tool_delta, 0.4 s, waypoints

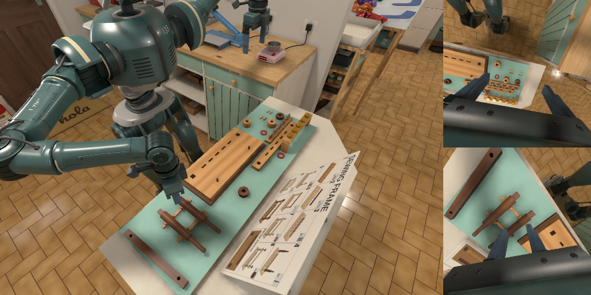R -148 577 343, 0 100 1, -39 -1 92, 38. L 124 371 897, 0 100 0, 62 0 78, 110. Base. Camera 712, -1 74 68, 100 2 0

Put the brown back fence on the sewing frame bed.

R561442531501500562500 L500500500 B500500500
